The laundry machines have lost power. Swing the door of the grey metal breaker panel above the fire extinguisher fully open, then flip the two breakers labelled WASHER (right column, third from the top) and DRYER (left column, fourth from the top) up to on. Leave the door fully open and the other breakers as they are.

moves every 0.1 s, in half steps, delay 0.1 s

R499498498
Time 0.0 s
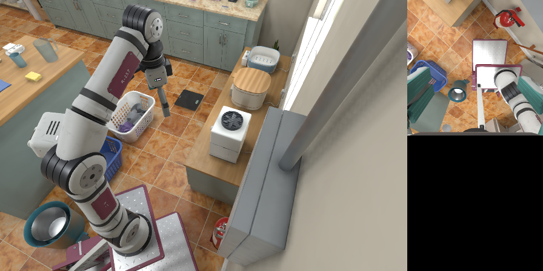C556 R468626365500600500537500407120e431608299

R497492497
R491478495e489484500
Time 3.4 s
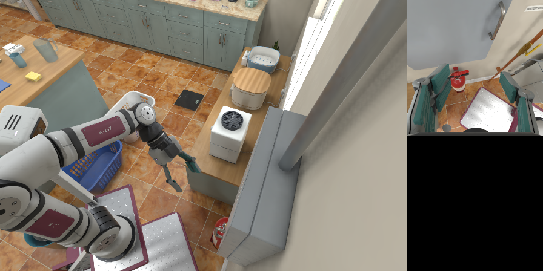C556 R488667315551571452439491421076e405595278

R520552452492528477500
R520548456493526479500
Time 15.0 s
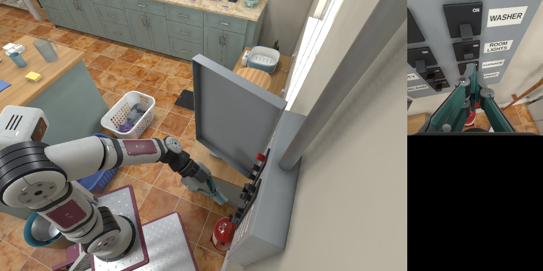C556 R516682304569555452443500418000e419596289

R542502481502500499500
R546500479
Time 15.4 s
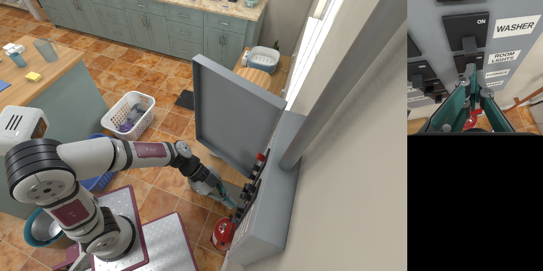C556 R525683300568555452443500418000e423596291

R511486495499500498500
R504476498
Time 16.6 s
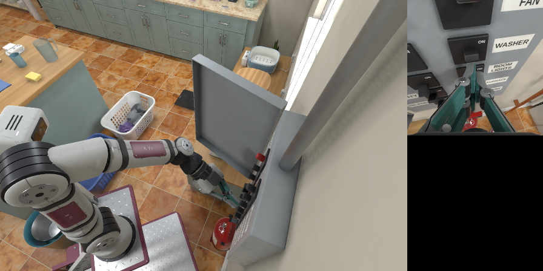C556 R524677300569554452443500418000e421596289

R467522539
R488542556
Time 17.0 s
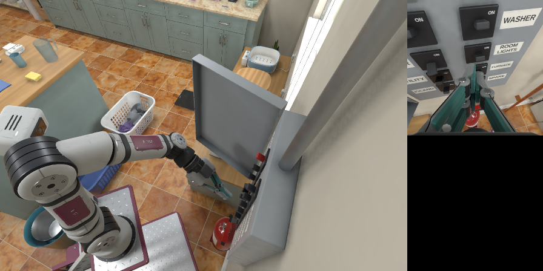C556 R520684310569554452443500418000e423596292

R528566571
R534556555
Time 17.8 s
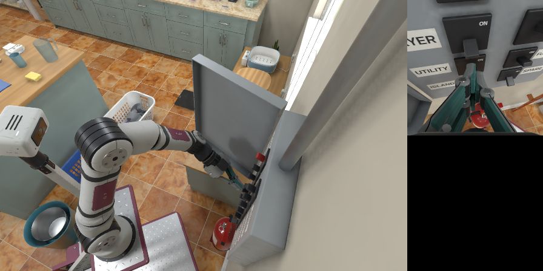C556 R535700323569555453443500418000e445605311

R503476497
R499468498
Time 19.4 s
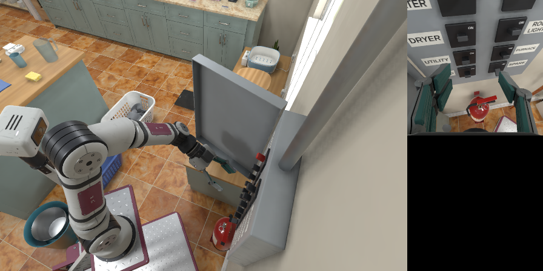C556 R519689327570555454445500417076e433600305

R448476506500500500537
R466484502498502501500
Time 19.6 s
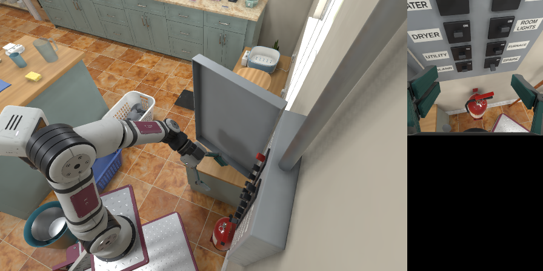C556 R512686328570554454445501416118e428598302

R483490501
hold
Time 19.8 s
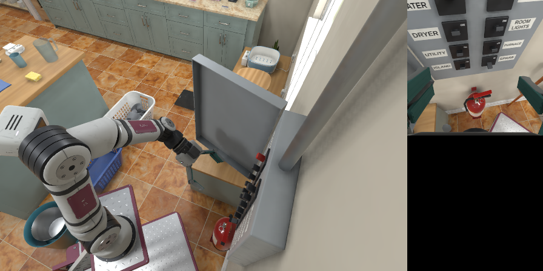C556 R509685328570554454445500417120e426598300

hold
hold
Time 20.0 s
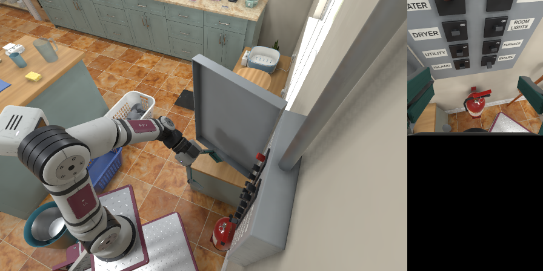C556 R509685328570554453445500417120e426598300

hold
hold
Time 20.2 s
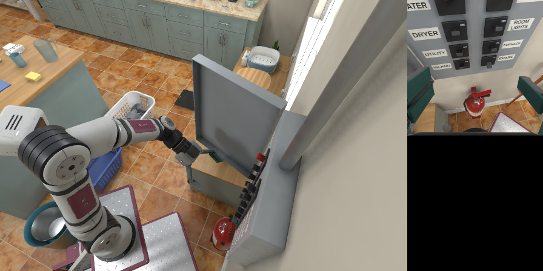C556 R509685328570554453444500417120e426598300

hold
hold
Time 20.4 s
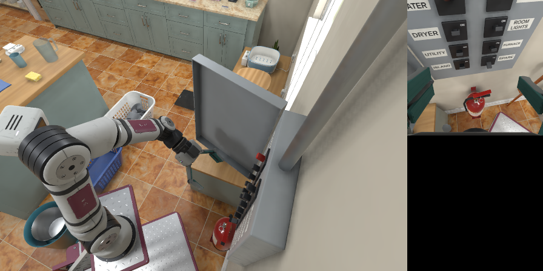C556 R509685328570554453444500417120e426598300

hold
hold
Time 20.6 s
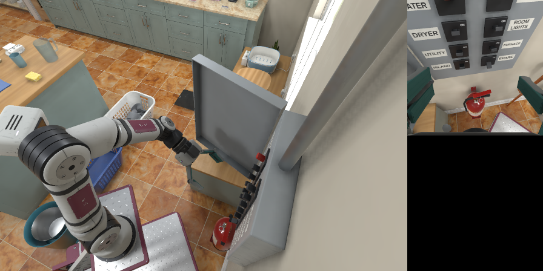C556 R509685328570554453444500417120e426598300

hold
hold
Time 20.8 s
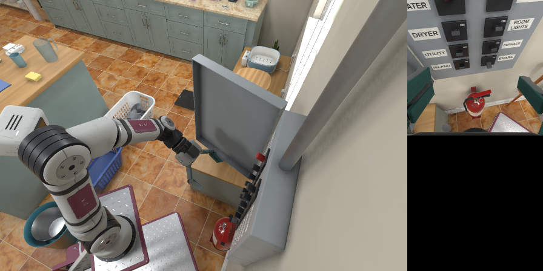C556 R509685328570554453444500417120e426598300

hold
hold
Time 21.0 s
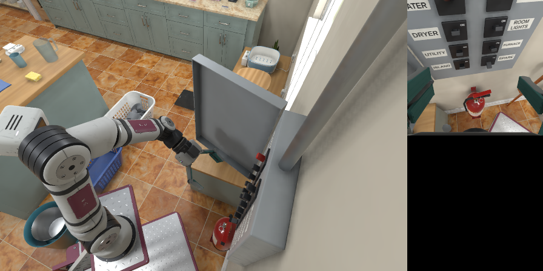C556 R509685328570554453444500417120e426598300

hold
hold
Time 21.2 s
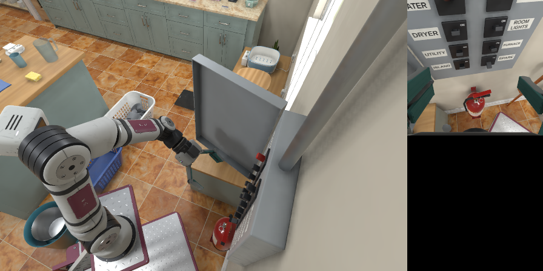C556 R509685328570554453444500417120e426598300

hold
hold
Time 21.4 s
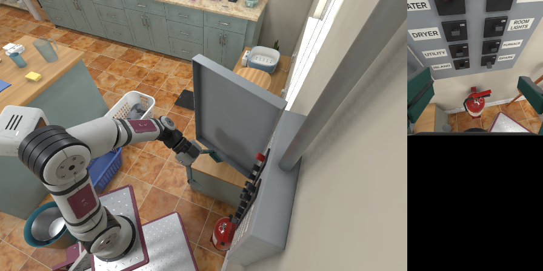C556 R509685328570554453444500417120e426598300

done
